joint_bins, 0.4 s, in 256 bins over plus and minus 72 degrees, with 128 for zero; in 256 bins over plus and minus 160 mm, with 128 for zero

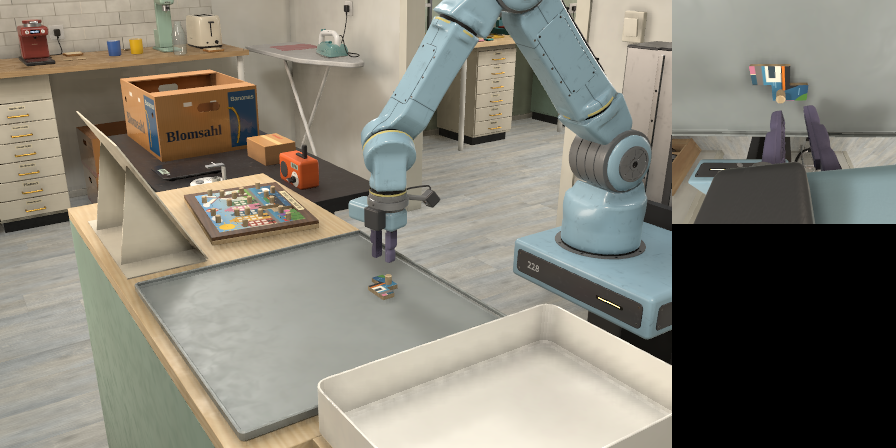R joints 7 32 -6 116 -5 37 -38, 501 -88 929, 0 -1 -100, 23 -97 0, 21. Torso joints 542. Base. Camera 1133 840 1417, -46 -81 -36, -86 50 -2

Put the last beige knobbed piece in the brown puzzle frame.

126 131 127 129 131 122 134 73 128 128 128 128
